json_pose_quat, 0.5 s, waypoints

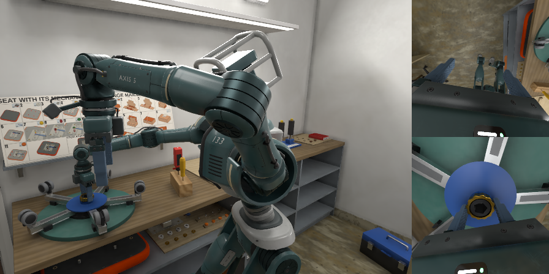R 597 -367 862, 0 0 -100, -52 86 0, 57. L 431 213 1202, 0 0 -100, 0 -100 0, 110. Base. Camera 357 766 1408, -26 -93 -25, -96 26 1
{"right": {"position": [0.597, -0.367, 0.862], "rotation": [0.003, 0.268, -0.963, 0.001], "gripper": 0.057}, "left": {"position": [0.431, 0.213, 1.202], "rotation": [0.000, 1.000, 0.000, 0.000], "gripper": 0.110}, "base": [0.000, 0.000, 0.000]}

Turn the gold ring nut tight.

{"right": {"position": [0.596, -0.366, 0.861], "rotation": [0.002, 0.549, -0.836, 0.002], "gripper": 0.068}, "left": {"position": [0.430, 0.213, 1.202]}}
